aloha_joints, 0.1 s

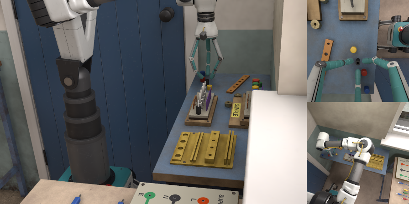R joints 109 10 -108 112 97 -71 -52, 478 104 43, 0 0 -100, -87 50 0, 27, tips 0 -20 200, 17 10 199, -17 10 199. Torso joints 280. Base. Camera 668 -1287 569, -25 88 -41, 97 25 -7
[1.901, 0.182, -1.884, 1.953, 1.687, -1.245, -0.903, 0.15, 0.000, -0.020, 0.200, 0.017, 0.010, 0.199, -0.017, 0.010, 0.199, 0.280, 0.000, 0.000, 0.000]

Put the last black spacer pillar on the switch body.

[1.894, 0.181, -1.890, 1.952, 1.678, -1.240, -0.899, 0.15, 0.000, -0.020, 0.200, 0.018, 0.010, 0.199, -0.017, 0.010, 0.199, 0.280, 0.000, 0.000, 0.000]
